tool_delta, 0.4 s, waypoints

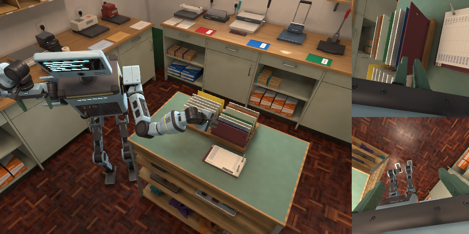R -672 732 839, 0 100 0, -99 0 -15, 110. L 223 944 929, 68 66 32, -40 70 -59, 13. Base. Camera 1166, 0 69 72, 100 0 0

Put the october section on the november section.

R500500500 L477394548456507477500
